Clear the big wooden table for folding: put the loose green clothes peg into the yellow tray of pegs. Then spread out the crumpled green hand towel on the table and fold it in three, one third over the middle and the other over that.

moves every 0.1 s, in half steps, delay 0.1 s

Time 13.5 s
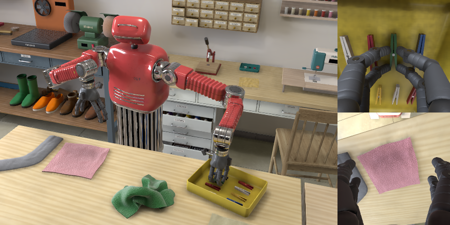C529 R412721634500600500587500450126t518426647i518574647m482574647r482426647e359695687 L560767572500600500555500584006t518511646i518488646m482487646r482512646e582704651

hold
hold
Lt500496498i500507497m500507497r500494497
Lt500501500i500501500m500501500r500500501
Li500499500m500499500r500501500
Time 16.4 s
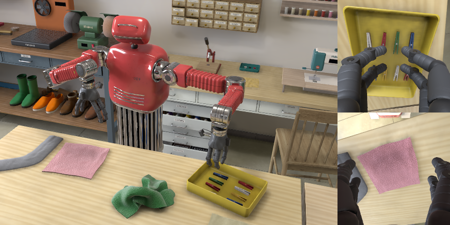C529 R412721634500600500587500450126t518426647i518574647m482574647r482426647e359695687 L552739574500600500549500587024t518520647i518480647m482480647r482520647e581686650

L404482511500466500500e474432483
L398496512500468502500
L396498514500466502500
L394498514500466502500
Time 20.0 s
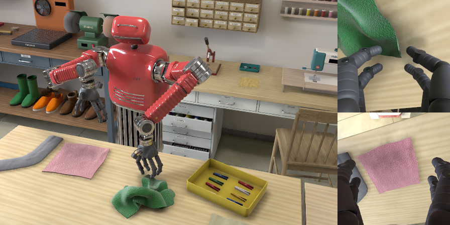C529 R412721634500600500587500450126t518426647i518574647m482574647r482426647e359695687 L484764582511599491426514566041t518529647i518471647m482471647r482529647e534659625

L508512497
hold
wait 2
Lt500496500i500504500m500505500r500496500
Lt500494500i500505500m500506500r500494500
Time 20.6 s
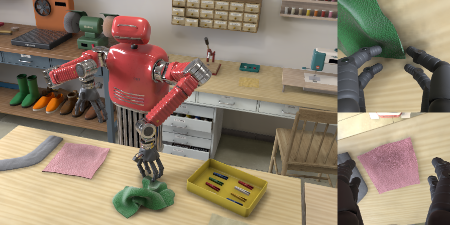C529 R412721634500600500587500450126t518426647i518574647m482574647r482426647e359695687 L485767581510599491426514566041t518529647i518471647m482471647r482529647e534660624

Lt500494500i500505500m500506500r500494500
Lt500494500i500505500m500506500r500494500
Lt500494500i500505500m500506500r500494500
Lt500494500i500505500m500506500r500494500
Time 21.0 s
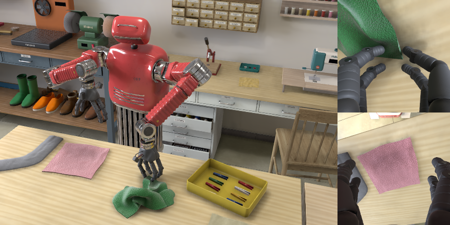C529 R412721634500600500587500450126t518426647i518574647m482574647r482426647e359695687 L485767581510599491426514566029t518522647i518477647m482478647r482522647e534660624

Lt500494500i500505500m500506500r500494500
Lt500494500i500505500m500506500r500494500
Lt500494500i500505500m500506500r500494500
Lt500494500i500505500m500506500r500494500
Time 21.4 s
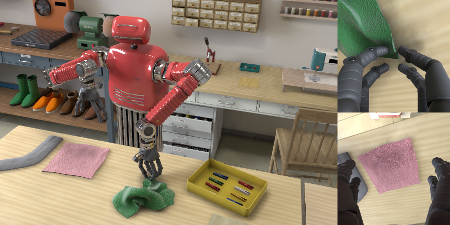C529 R412721634500600500587500450126t518426647i518574647m482574647r482426647e359695687 L485767581510599491426514566015t518514647i518483647m482485647r482515647e534660624

Lt500494500i500505500m500506500r500494500
Lt500494499i500506499m500507499r500494499
Lt500493499i500506499m500507499r500494499
Lt500493499i500507499m500506499r500494499
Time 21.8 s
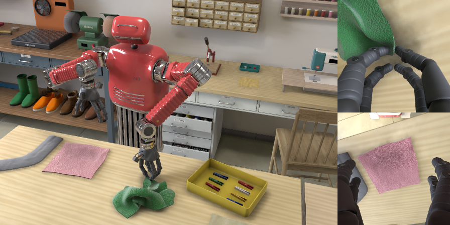C529 R412721634500600500587500450126t518426647i518574647m482574647r482426647e359695687 L485767581510599491426514566005t518508647i518486647m482493647r482508647e534660624

Lt500497499i500502499m500506499
Lt500499499m500506499r500493499
Lt500491496i500512495m500510495r500490495
Lt500480490i500527487m500525485r500475485
Lt500472483i500539476m500537473r500463473
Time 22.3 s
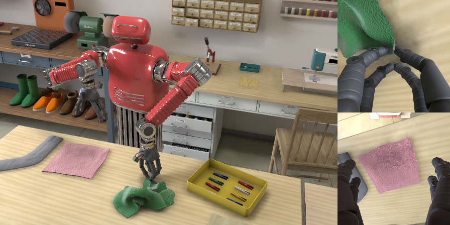C529 R412721634500600500587500450126t518426647i518574647m482574647r482426647e359695687 L485767581510599491426514566004t518506647i518486647m482494648r482506648e534660624

Lt501472481i500541473m500540469r500461470
Lm500539470
Lt501474482
Lr500462471
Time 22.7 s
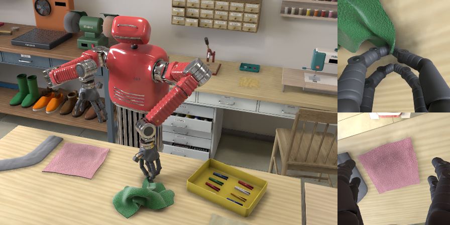C529 R412721634500600500587500450126t518426647i518574647m482574647r482426647e359695687 L485767581510599491426514566000t518501645i518489646m482496647r482505646e534660624

hold
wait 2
L500480498500504500500
L498460496500508500500
L499444494498510502500
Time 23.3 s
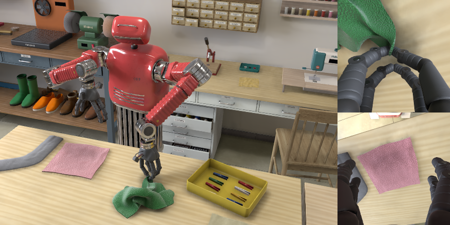C529 R412721634500600500587500450126t518426647i518574647m482574647r482426647e359695687 L485766580510599491427514567000t518500645i518490646m482496647r482505646e535660624

L499434492498512502500
L497418490500516500500
L497406488500518500500
L498396486498520500500
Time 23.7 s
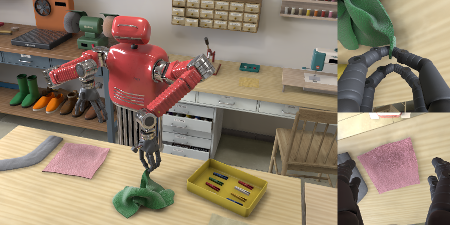C529 R412721634500600500587500450126t518426647i518574647m482574647r482426647e359695687 L485752578509599489433514573000t517500645i518490646m482496647r482505646e538656628

L498396486498520502500
L495396487500520502500
L495396491500520500500
L493396495498520500500
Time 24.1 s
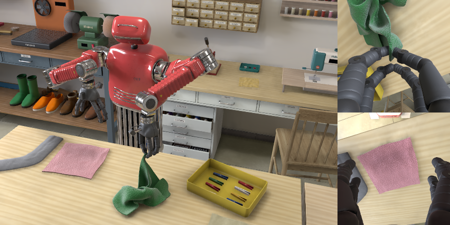C529 R412721634500600500587500450126t518426647i518574647m482574647r482426647e359695687 L484731575506599488445513582000t517500645i518490646m482496647r482505646e542650633

L492396499498520500500
L494398503498520500500
L491398505498520502500
L489398509500520502500
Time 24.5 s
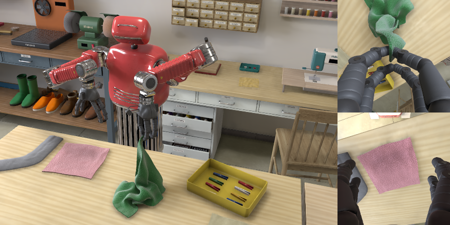C529 R412721634500600500587500450126t518426647i518574647m482574647r482426647e359695687 L482708574503599486458514589000t517500645i518490646m482496647r482505646e542644637

L487396511500520500500
L486398513498520500500
L488398513498520502500
L488398513498520502500
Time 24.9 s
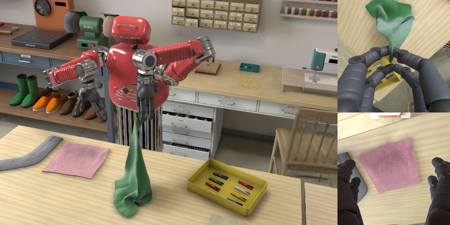C529 R412721634500600500587500450126t518426647i518574647m482574647r482426647e359695687 L479687576500599485471515595000t517500645i518490646m482496647r482505646e539638641

L488398515498520502500
L488398515498520500500
L488398513500520500500
L489408511500518500500
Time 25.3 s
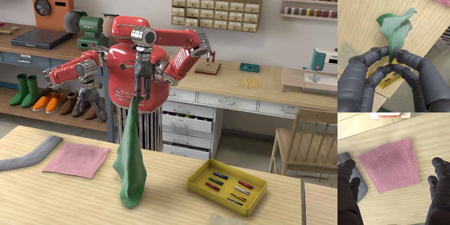C529 R412721634500600500587500450126t518426647i518574647m482574647r482426647e359695687 L476665579497599484486516598000t517500645i518490646m482496647r482505646e533633644

L489414511498516502500e463496490
L491432511498512500500e473514475
L497452508500510500500e477522469
L500472504e484518478
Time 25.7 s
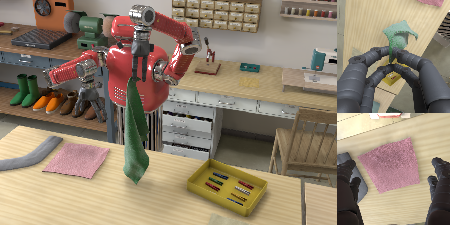C529 R412721634500600500587500450126t518426647i518574647m482574647r482426647e359695687 L474647581494599484497516599000t517500645i518490646m482496647r482505646e525632642

L500488502
hold
hold
hold
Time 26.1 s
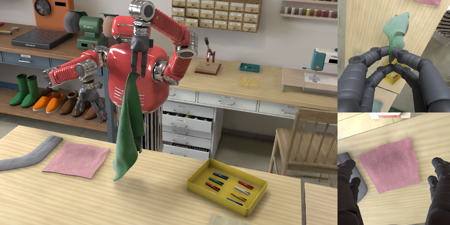C529 R412721634500600500587500450126t518426647i518574647m482574647r482426647e359695687 L474644581494599484500516599000t517500645i518490646m482496647r482505646e522634639

hold
hold
hold
hold
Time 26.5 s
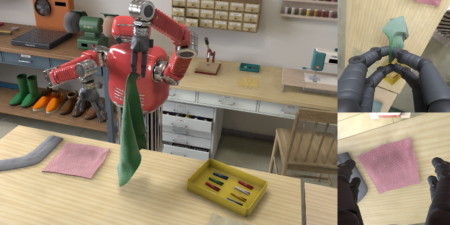C529 R412721634500600500587500450126t518426647i518574647m482574647r482426647e359695687 L474644581494599484500516599000t517500645i518490646m482496647r482505646e522634639

hold
hold
hold
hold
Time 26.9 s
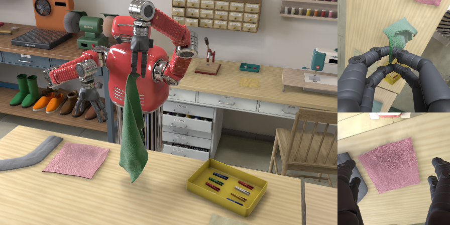C529 R412721634500600500587500450126t518426647i518574647m482574647r482426647e359695687 L474644581494599484500516599000t517500645i518490646m482496647r482505646e522634639

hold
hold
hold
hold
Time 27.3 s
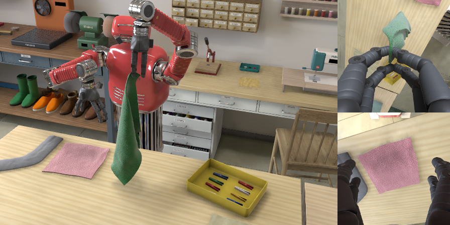C529 R412721634500600500587500450126t518426647i518574647m482574647r482426647e359695687 L474644581494599484500516599000t517500645i518490646m482496647r482505646e522634639

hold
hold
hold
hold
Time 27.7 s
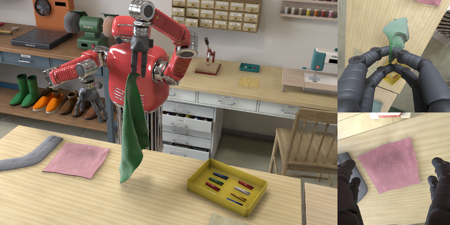C529 R412721634500600500587500450126t518426647i518574647m482574647r482426647e359695687 L474644581494599484500516599000t517500645i518490646m482496647r482505646e522634639

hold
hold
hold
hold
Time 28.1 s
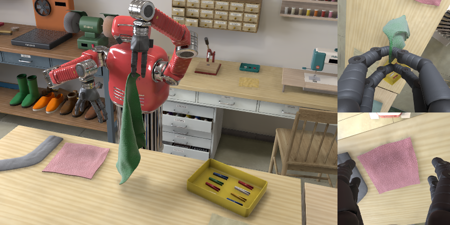C529 R412721634500600500587500450126t518426647i518574647m482574647r482426647e359695687 L474644581494599484500516599000t517500645i518490646m482496647r482505646e522634639

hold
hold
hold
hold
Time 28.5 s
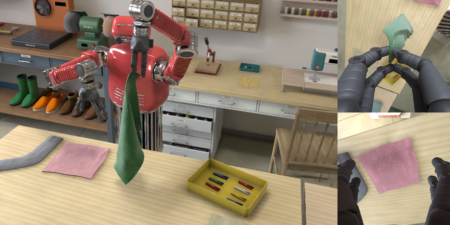C529 R412721634500600500587500450126t518426647i518574647m482574647r482426647e359695687 L474644581494599484500516599000t517500645i518490646m482496647r482505646e522634639

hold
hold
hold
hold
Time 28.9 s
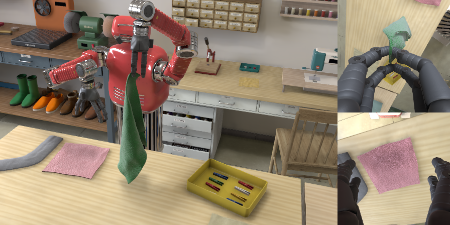C529 R412721634500600500587500450126t518426647i518574647m482574647r482426647e359695687 L474644581494599484500516599000t517500645i518490646m482496647r482505646e522634639

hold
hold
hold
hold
